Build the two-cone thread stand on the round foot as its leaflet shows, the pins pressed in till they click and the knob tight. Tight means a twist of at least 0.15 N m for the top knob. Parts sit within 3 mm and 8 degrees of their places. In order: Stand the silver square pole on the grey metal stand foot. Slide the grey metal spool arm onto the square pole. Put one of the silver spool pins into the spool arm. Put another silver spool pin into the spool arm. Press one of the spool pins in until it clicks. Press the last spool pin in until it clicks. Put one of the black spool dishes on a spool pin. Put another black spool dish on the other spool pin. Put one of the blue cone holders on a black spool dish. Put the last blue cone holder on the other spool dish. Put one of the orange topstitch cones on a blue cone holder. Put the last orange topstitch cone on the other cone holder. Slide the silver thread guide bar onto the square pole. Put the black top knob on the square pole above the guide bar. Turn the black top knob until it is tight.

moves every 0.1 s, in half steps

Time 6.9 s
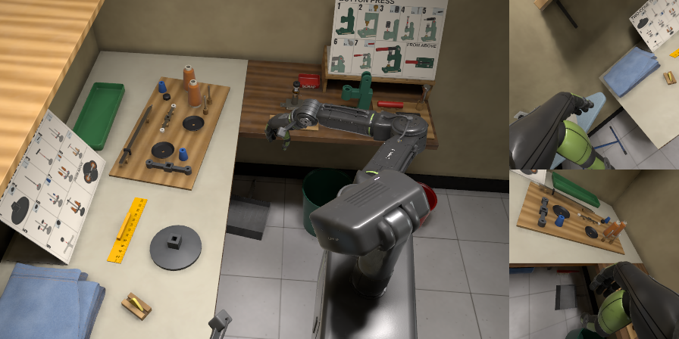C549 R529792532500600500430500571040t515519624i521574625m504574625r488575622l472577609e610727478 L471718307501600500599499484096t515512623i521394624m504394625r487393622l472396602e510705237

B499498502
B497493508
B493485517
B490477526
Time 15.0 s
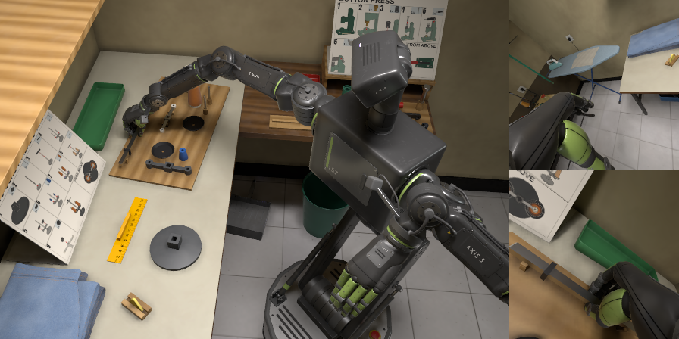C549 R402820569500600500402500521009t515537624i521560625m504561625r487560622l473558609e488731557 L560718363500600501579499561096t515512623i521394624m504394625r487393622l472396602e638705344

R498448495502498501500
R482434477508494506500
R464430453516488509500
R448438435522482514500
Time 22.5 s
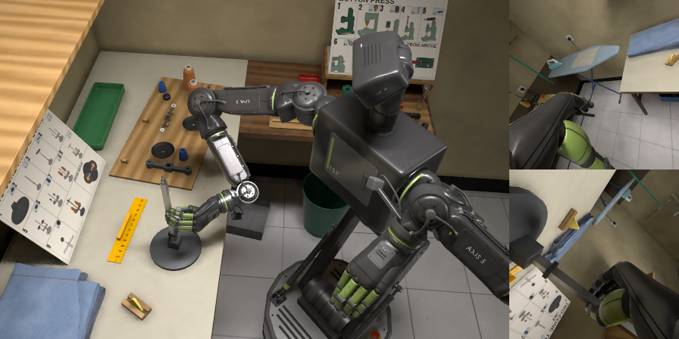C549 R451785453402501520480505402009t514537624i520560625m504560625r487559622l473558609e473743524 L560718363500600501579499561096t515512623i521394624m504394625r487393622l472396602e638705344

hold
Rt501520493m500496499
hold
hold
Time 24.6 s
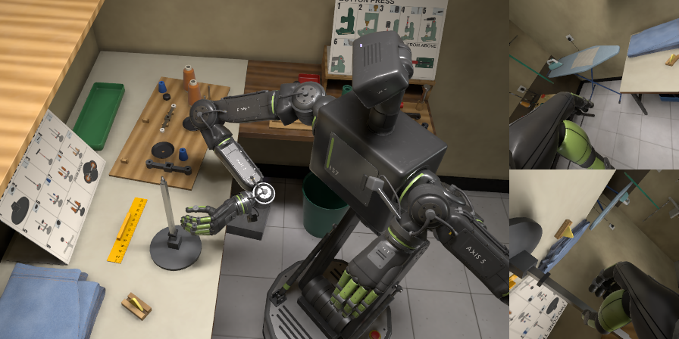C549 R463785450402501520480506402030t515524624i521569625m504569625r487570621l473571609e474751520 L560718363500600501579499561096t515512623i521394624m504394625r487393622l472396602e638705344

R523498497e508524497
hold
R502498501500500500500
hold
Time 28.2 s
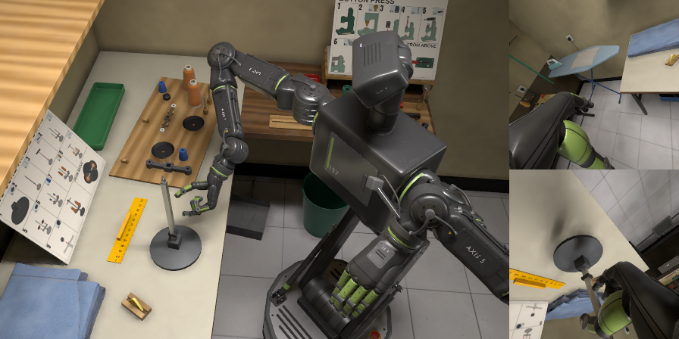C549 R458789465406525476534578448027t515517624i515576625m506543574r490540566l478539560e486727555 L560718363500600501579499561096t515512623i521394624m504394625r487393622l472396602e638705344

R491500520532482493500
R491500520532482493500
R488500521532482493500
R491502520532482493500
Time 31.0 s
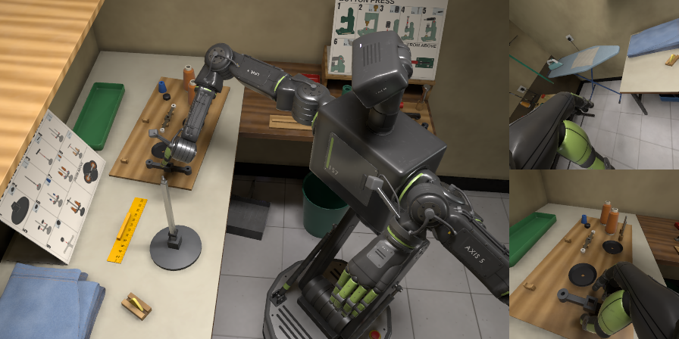C549 R435809529451587509523504597027t515517624i515576625m506543574r490540566l478539560e484726552 L560718363500600501579499561096t515512623i521394624m504394625r487393622l472396602e638705343

R497506521512494499500
R500502509504498500500
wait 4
R503496499
R503496497
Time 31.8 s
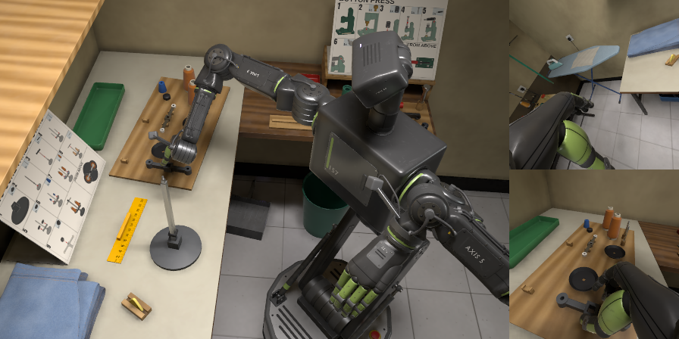C549 R435810531451587511522500598027t515517624i515576625m506543574r490540566l478539560e484727552 L560718363500600501579499561096t515512623i521394624m504394625r487393622l472396602e638705343

hold
hold
R502498501
R502500501
R503514503
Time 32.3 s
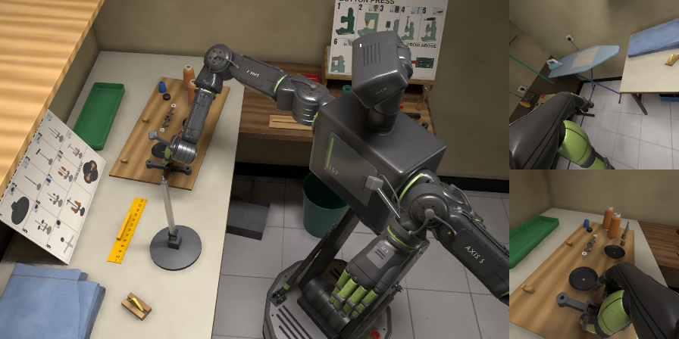C549 R435810531451587511522500598027t515517624i515576625m506543574r490540566l478539560e484727552 L560718363500600501579499561096t515512623i521394624m504394625r487393622l472396602e638705343

R506530505
R506540505
R505544504
R504542502
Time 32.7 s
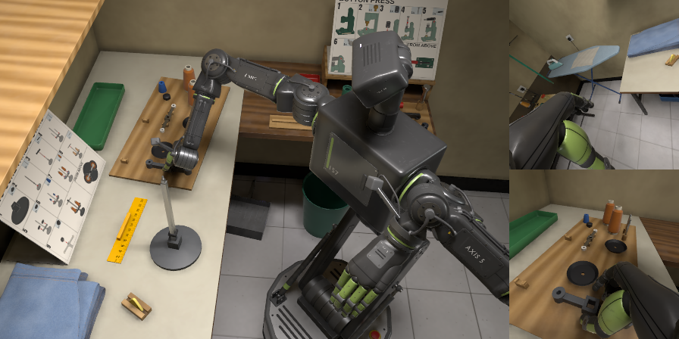C549 R436817531451587511522500598027t515517624i515576625m506543574r490540566l478539560e481729549 L560718363500600501579499561096t515512623i521394624m504394625r487393622l472396602e638705343

R504532502e494518489
R504516502
hold
hold
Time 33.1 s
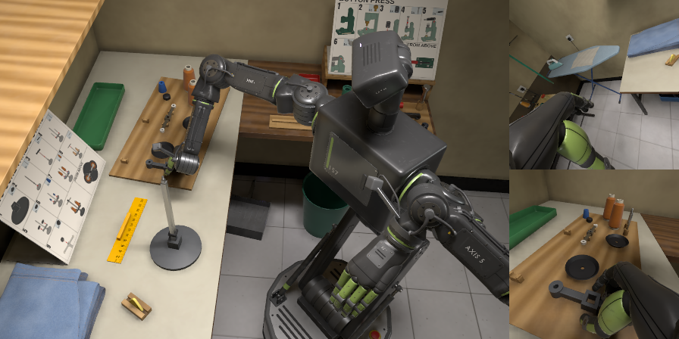C549 R436823532451587511522500598027t515517624i515576625m506543574r490540566l478539560e481731547 L560718363500600501579499561096t515512623i521394624m504394625r487393622l472396602e638705343

hold
R501498498
R501500498
R502504501
R502506501
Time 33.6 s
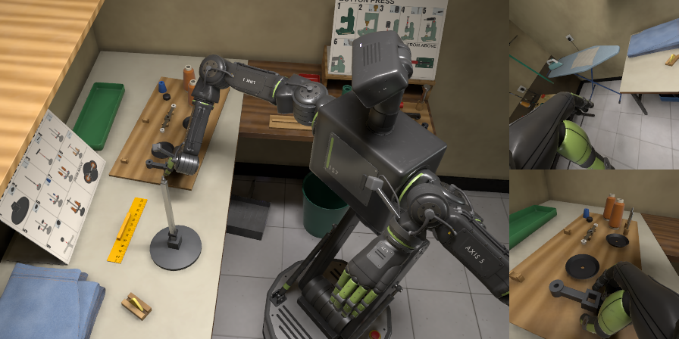C549 R436824532451587511522500598027t515517624i515576625m506543574r490540566l478539560e480732546 L560718363500600501579499561096t515512623i521394624m504394625r487393622l472396602e638705343

R503504499
R502496501
hold
Rt499500500
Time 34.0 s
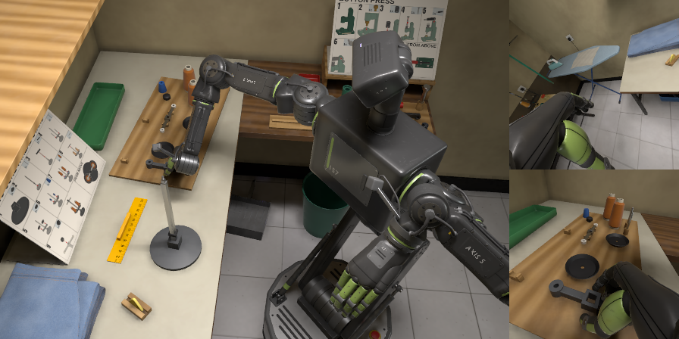C549 R436823532451587511522500598027t516517624i515576625m506543574r490540566l479539560e480732547 L560718363500600501579499561096t515512623i521394624m504394625r487393622l472396602e638705343

hold
hold
hold
R503494497
R503490497500498500500t500505500i500496500
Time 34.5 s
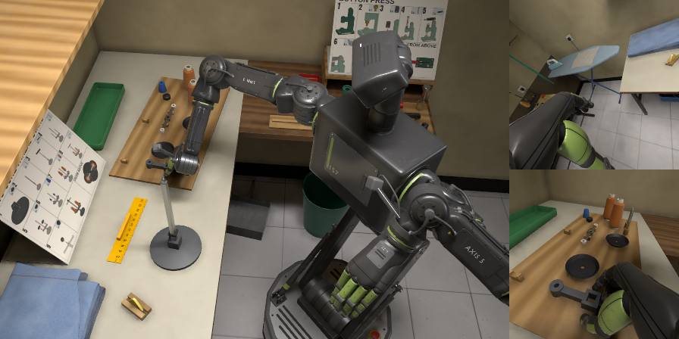C549 R436823531451587511522500598027t515518624i515576625m506543574r490540566l478539560e480732546 L560718363500600501579499561096t515512623i521394624m504394625r487393622l472396602e638705343

hold
Ri500496500
Rt500504500i500496500
Ri500496500
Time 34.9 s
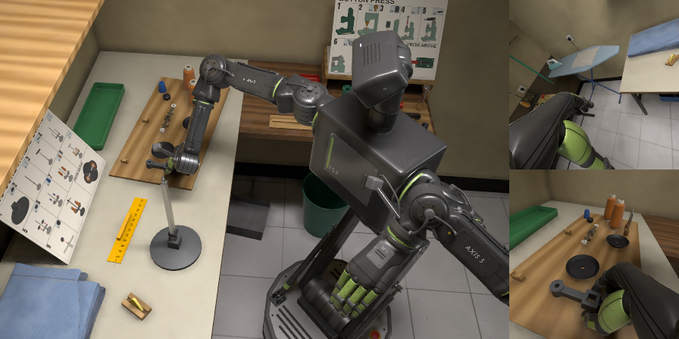C549 R436823531451587511521500598019t515523624i515571625m506543574r490540566l478539560e481731547 L560718363500600501579499561096t515512623i521394624m504394625r487393622l472396602e638705343

Rt500503500i500496500
Rt500504500i500496500
Ri500501500
Rt500504500
Rt500501500i500498500
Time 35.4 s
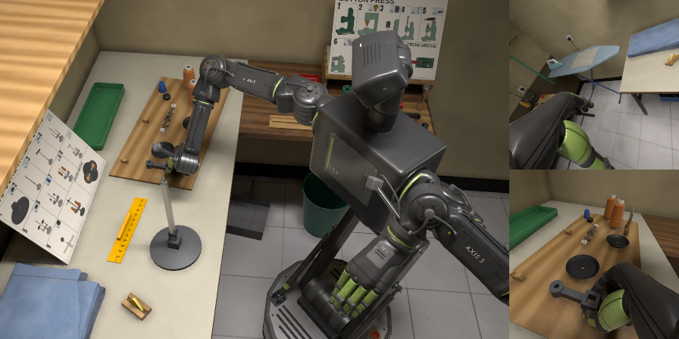C549 R436823531451587511521500598014t515527624i515570625m506543574r490540566l478539560e481731547 L560718363500600501579499561096t515512623i521394624m504394625r487393622l472396602e638705343

Rt500506498i501491498m500500498r500500498l500500499
Rt501512497i502485497m500500497r500500497l501500497
Rt501514496i502485496m500500497
Rt501515496m500500497r500500497l501501497
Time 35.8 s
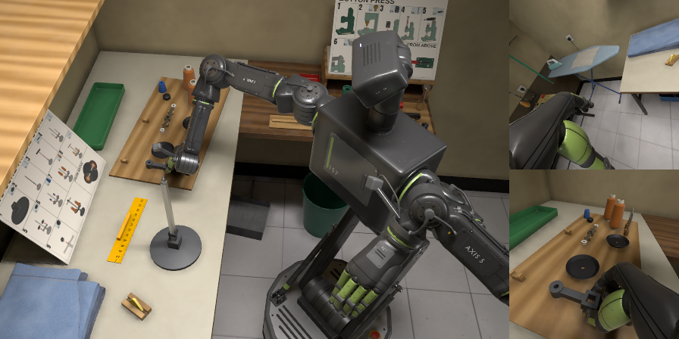C549 R436823531451587511521500598011t515528624i515566625m506543571r490540563l479539557e481731547 L560718363500600501579499561096t515512623i521394624m504394625r487393622l472396602e638705343

Ri502486496m500500497r500500497
Rm500500497r500500497l500500498
Rm500500497r500500497l500500498
R503494499
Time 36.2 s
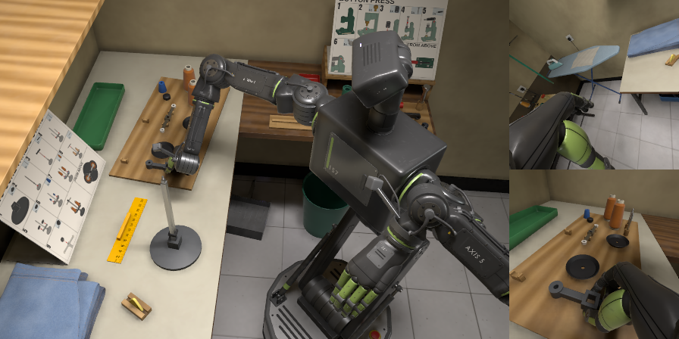C549 R436823531451587511521500598011t515529624i516566625m507544567r491540560l479540554e481731547 L560718363500600501579499561096t515512623i521394624m504394625r487393622l472396602e638705343

R503476499t502515496m500500497r500501497l500501498
R502456501
R502450501
R504454502m500501498r499501499l500501498
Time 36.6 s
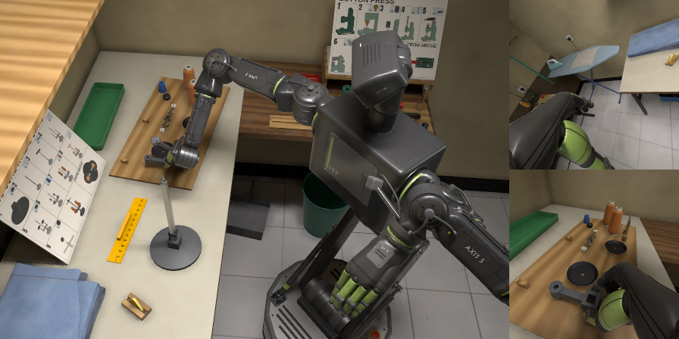C549 R436816531451587510521500598011t515529624i516566625m507544565r491541557l479541552e483729551 L560718363500600501579499561096t515512623i521394624m504394625r487393622l472396602e638705343

R502472501
hold
Rr500501499
hold
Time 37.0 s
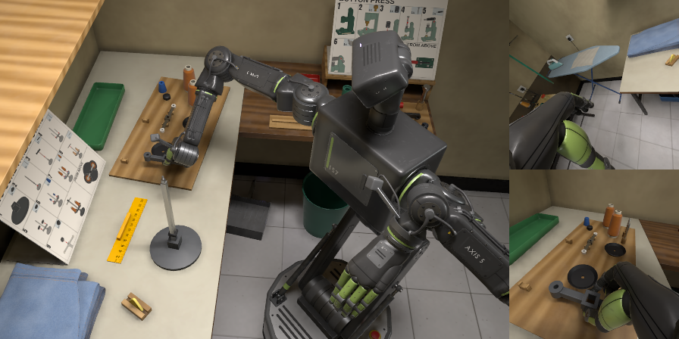C549 R436813531451587510521500598012t515529624i516566625m507545563r490542556l478542551e484728552 L560718363500600501579499561096t515512623i521394624m504394625r487393622l472396602e638705343

hold
R504496500
R507484494
R512462488499502502500
R518450480495510506500
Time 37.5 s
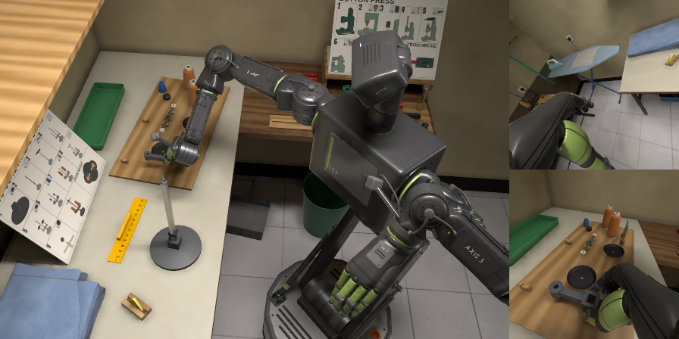C549 R437809530451587510521500598012t515529624i516566625m507545563r490542556l478542551e485728553 L560718363500600501579499561096t515512623i521394624m504394625r487393622l472396602e638705343

R522452475485520513500
R527458469478530519500
R530458463475538522500
R532458459472540523500
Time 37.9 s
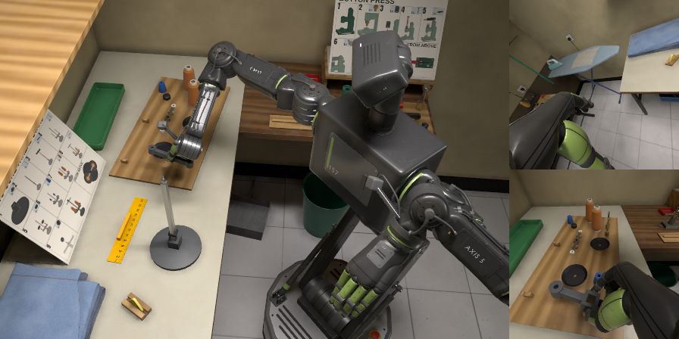C549 R441801524444582509537514592012t515529624i516566625m507545563r490542556l478542551e486726555 L560718363500600501579499561096t515512623i521394624m504394625r487393622l472396602e638705343

R532458458472540523500
R532462459473542521500
R531464457473542521500
R529464456473542521500
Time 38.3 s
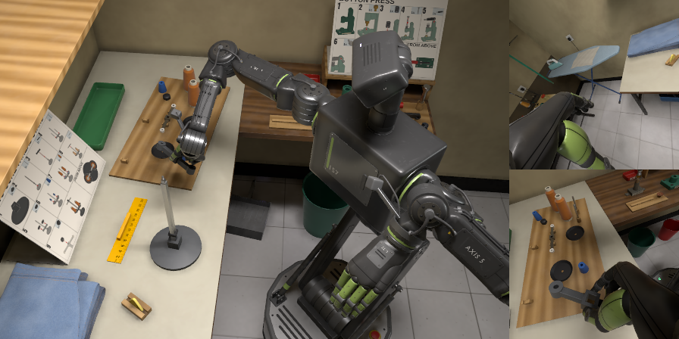C549 R448792515435575513559539571012t515529624i516566625m507545563r490542556l478542551e486725555 L560718363500600501579499561096t515512623i521394624m504394625r487393622l472396602e638705343

R529462456473544521500
R527462455473546521500
R526464457473546521500e490486489 Le500500500
R523466458474546519500
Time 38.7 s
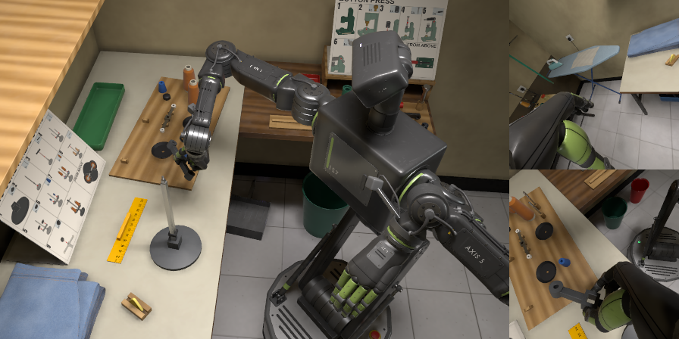C549 R453784506429568521570560539012t515529624i516566625m507545563r490542556l478542551e484723552 L560718363500600501579499561096t515512623i521394624m504394625r487393622l472396602e638705343

R523466458472546518500
R523466460472546518500
R521464459472546518500
R520466461473546516500t503514496r500501500
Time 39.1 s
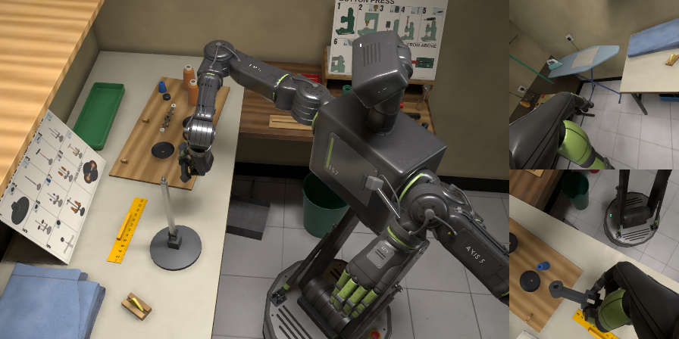C549 R459776496431563534566575496012t515529624i516567625m507545563r490542556l478542551e482721549 L560718363500600501579499561096t515512623i521394624m504394625r487393622l472396602e638705343

R518466460473548516500
R516466461473548516500
R516466461472548514500
R515464463472550514500
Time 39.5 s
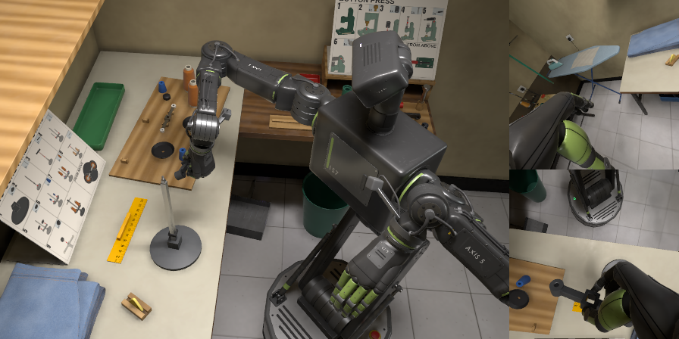C549 R462769488438564546549577459012t517529624i516566625m507545563r490543556l478542551e480720546 L560718363500600501579499561096t515512623i521394624m504394625r487393622l472396602e638705343

R512464464472550514500e493486490
R511466466472548514500e495482491
R511466466470550513500
R509464467471550511500
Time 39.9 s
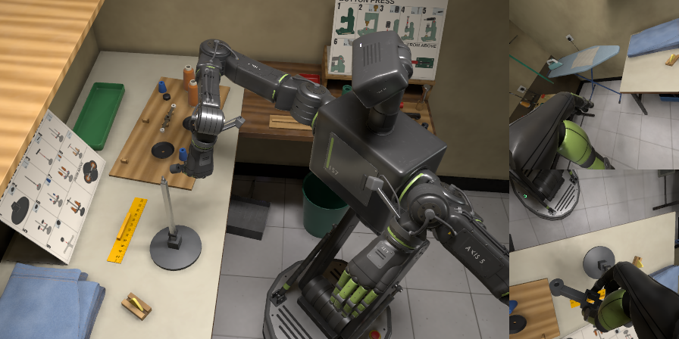C549 R465762480451569552521568430012t517529624i516566625m507545563r490543556l478542551e479716544 L560718363500600501579499561096t515512623i521394624m504394625r487393622l472396602e638705343

R506464468469550510500
R506464468469550510500
R505466469469550510500
R502466472468550507500
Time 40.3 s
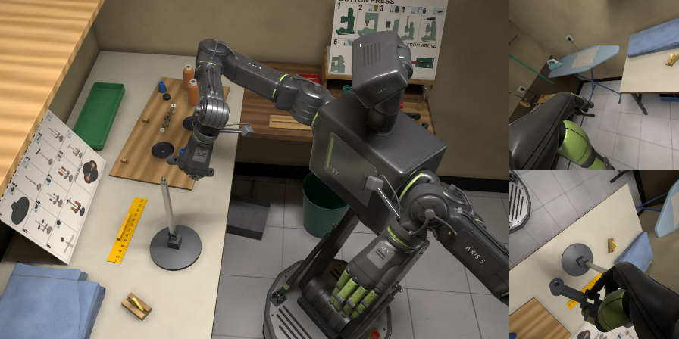C549 R467755473466579551486550414012t517529624i516566625m507545563r490543556l478542551e478714542 L560718363500600501579499561096t515512623i521394624m504394625r487393622l472396602e638705343

R501464474468550507500
R501464474466552507500
R498466475466552507500t500514496e498488495
R497466477465550504500e501486498
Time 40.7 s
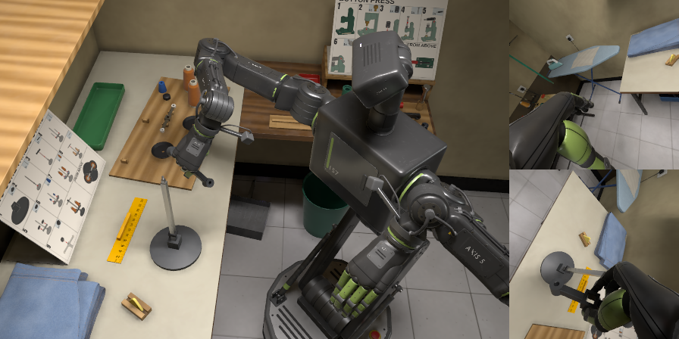C549 R467749466480589541451527417012t517529624i516566625m507545563r490543556l478542551e477712540 L560718363500600501579499561096t515512623i521394624m504394625r487393622l472396602e638705343

R497466479463550503500
R493466481463550503500
R490468482463548503500
R490470484464548501500
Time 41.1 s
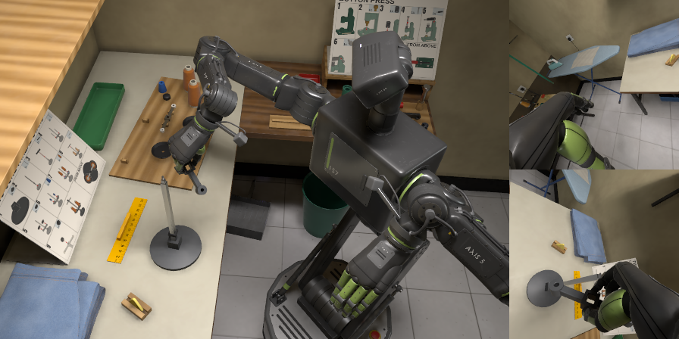C549 R466743461489597524426508434012t517529624i516566625m507545563r490543556l478542551e477711540 L560718363500600501579499561096t515512623i521394624m504394625r487393622l472396602e638705343

R490470484462548501500
R487470485461546500500
R485472489460546497500
R482474492460546497500
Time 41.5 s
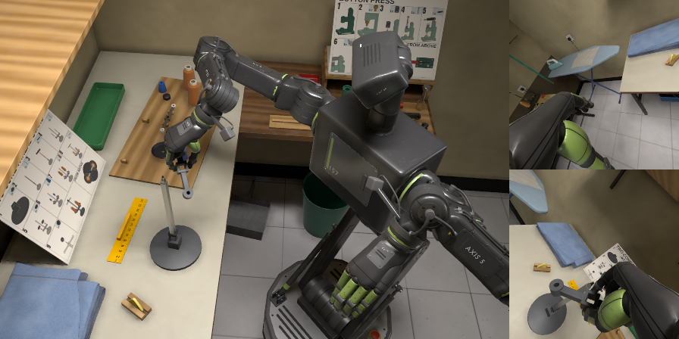C549 R462736456495600494405493469012t516529624i516566625m507545563r490543556l478542551e477711540 L560718363500600501579499561096t515512623i521394624m504394625r487393622l472396602e638705343

R478474495458546496500e505498509
R476478496457544494500
R475482497458542492500
R470488499459538493500
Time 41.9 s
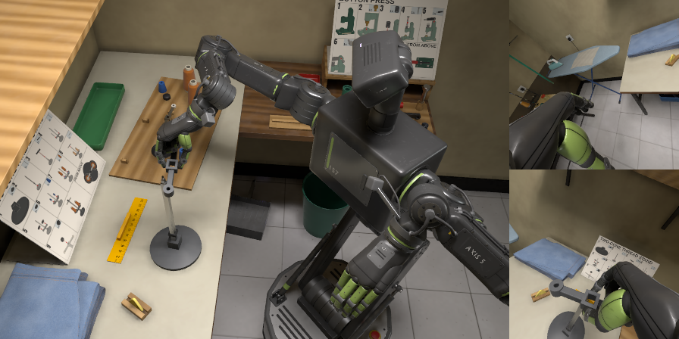C549 R457732454493594465400494504012t516529624i516566625m507545563r490543556l478542551e478712542 L560718363500600501579499561096t515512623i521394624m504394625r487393622l472396602e638705343

R466494502466532493500
R468506503477520496500
R477522503490508498500
R486522502
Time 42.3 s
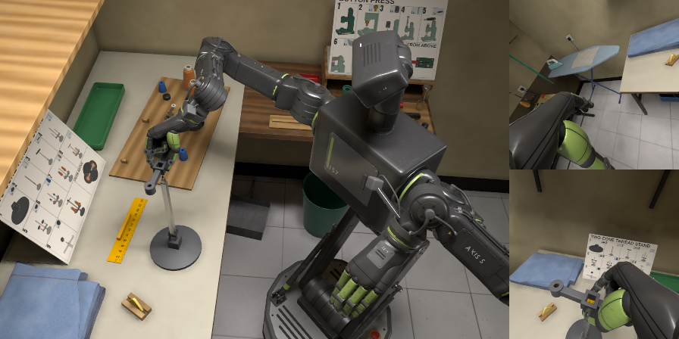C549 R449734453490586451402500521012t516529624i516566625m507545563r490543556l478542551e479715545 L560718363500600501579499561096t515512623i521394624m504394625r487393622l472396602e638705343

R495510502
hold
R504498502
hold
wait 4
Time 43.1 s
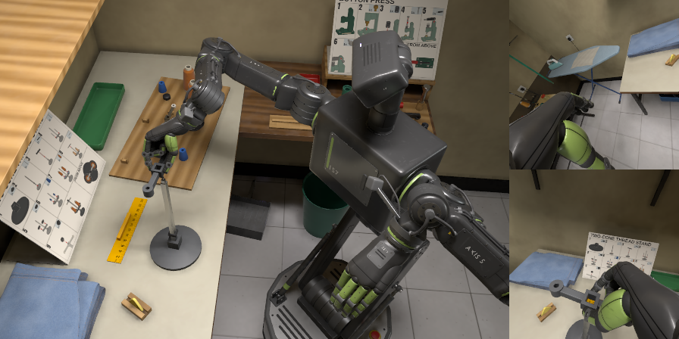C549 R448735453490586451402500521012t516529624i516566625m507545563r490543556l478542551e480715545 L560718363500600501579499561096t515512623i521394624m504394625r487393622l472396602e638705343

R505498502
R508502501499498502500
R508504501498498504500
R508506501498498504500
